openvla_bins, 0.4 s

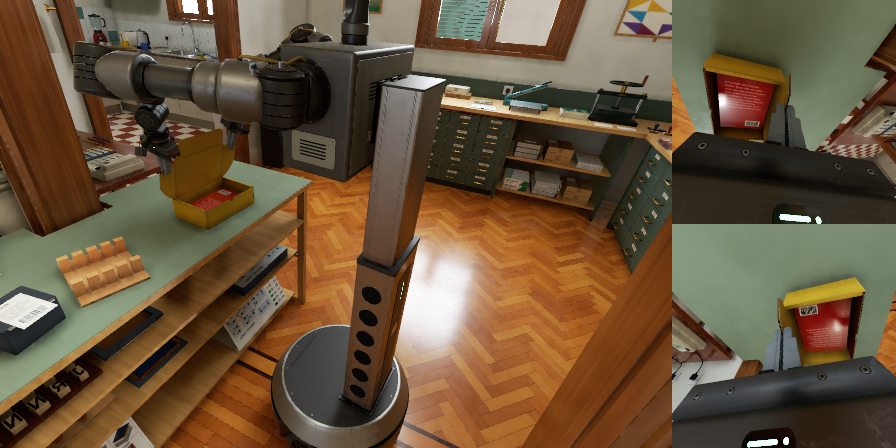R -421 -310 1375, -36 83 43, 80 51 -31, 2. L -563 -180 1148, -17 65 74, -88 -44 19, 2. Base. Camera 1479, 5 -85 -52

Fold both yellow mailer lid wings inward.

136 135 122 107 191 177 0 139 132 128 149 65 80 0 128 128 128
